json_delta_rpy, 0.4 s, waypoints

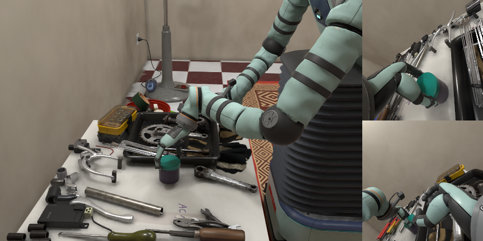R 505 -37 496, 17 99 0, 99 -17 0, 12, tips 14 22 90, 15 57 91, 6 36 62. L 581 148 417, 2 2 -100, -73 -69 -3, 62, tips 13 -3 105, 17 -80 107, 3 -76 105. Camera 483 937 969, 7 -88 -46, -100 -8 0

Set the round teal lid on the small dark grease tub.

{"right": {"position": {"x": -0.1, "y": -0.1, "z": -0.1}, "thumb": {"thumb_x": 0.6, "thumb_y": 0.6, "thumb_z": 0.2}, "index": {"index_x": 0.1, "index_y": 0.3, "index_z": 0.1}, "middle": {"middle_x": 0.0, "middle_y": -0.1, "middle_z": -0.7}}, "left": {"position": {"x": 0.1, "y": 0.1, "z": -2.3}, "rotation": {"roll": -1.0, "pitch": 1.5, "yaw": 0.0}, "grip": 0.58, "thumb": {"thumb_x": -0.5, "thumb_y": -13.5, "thumb_z": 0.0}, "index": {"index_x": -0.2, "index_y": 2.2, "index_z": 0.8}, "middle": {"middle_x": 1.3, "middle_y": 7.6, "middle_z": 0.0}}}
